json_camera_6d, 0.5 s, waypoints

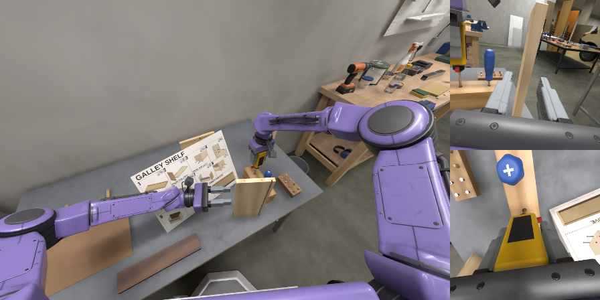R 152 43 736, 0 67 74, -91 31 -28, 46. L 10 171 595, 100 -4 4, 6 73 -68, 39. Base. Camera 762, 0 -67 -74
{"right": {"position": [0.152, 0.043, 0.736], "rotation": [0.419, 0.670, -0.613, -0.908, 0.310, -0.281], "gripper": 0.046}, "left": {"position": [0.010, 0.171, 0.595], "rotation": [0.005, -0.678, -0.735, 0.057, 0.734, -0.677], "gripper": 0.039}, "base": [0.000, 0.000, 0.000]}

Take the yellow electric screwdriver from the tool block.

{"right": {"position": [0.152, 0.008, 0.696], "rotation": [0.419, 0.671, -0.612, -0.908, 0.310, -0.281], "gripper": 0.036}, "left": {"position": [0.009, 0.171, 0.595], "rotation": [0.006, -0.678, -0.735, 0.057, 0.734, -0.676], "gripper": 0.039}, "base": [0.000, 0.000, -0.001]}
